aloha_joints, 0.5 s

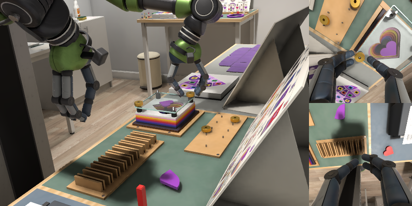R joints 5 -9 106 40 -98 91, 406 -176 172, 0 0 -100, -1 -100 0, 7, tips 0 -13 145, 12 11 146, -12 11 146. L joints 5 8 72 16 -114 26, 450 229 80, 5 2 -100, -87 -49 -5, 30, tips 0 24 146, 12 -23 146, -12 -23 147. Torso joints 827. Base. Camera 850 -637 414, -48 80 -36, 87 49 -8
[0.095, 0.143, 1.255, 0.281, -1.983, 0.454, 0.24, 0.000, 0.024, 0.146, 0.012, -0.023, 0.146, -0.012, -0.023, 0.147, 0.082, -0.154, 1.842, 0.706, -1.705, 1.587, 0.05, 0.000, -0.013, 0.145, 0.012, 0.011, 0.146, -0.012, 0.011, 0.146, 0.827, 0.000, 0.000, 0.000]

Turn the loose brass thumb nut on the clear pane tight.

[0.083, 0.139, 1.261, 0.246, -1.982, 0.393, 0.00, 0.000, 0.001, 0.138, 0.012, -0.005, 0.142, -0.012, -0.003, 0.142, 0.083, -0.153, 1.842, 0.706, -1.705, 1.587, 0.05, 0.000, -0.012, 0.145, 0.012, 0.010, 0.146, -0.012, 0.010, 0.146, 0.827, 0.000, 0.000, 0.000]
